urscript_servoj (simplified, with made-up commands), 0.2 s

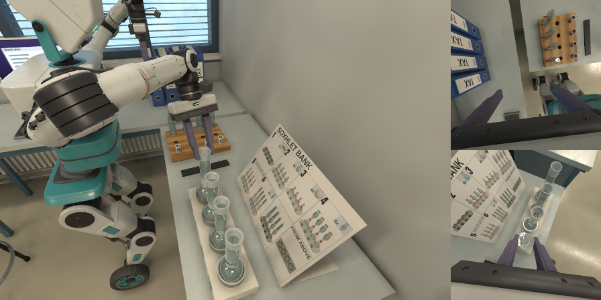R joints 137 49 -123 113 -78 98 129, 422 -323 257, 9 -35 -93, -97 -25 0, 39. L joints 137 67 -94 117 -53 115 -122, 300 300 352, 0 0 -100, 0 -100 0, 128. Torso joints 325. Base. Camera 322 -805 672, 25 73 -63, 95 -31 2
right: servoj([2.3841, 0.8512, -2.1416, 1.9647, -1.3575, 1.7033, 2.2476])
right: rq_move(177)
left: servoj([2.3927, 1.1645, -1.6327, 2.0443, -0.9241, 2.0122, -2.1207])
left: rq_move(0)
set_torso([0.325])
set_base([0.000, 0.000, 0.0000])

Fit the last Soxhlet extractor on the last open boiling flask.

right: servoj([2.3560, 0.8585, -2.1530, 1.9862, -1.3849, 1.6756, 2.2682])
right: rq_move(254)
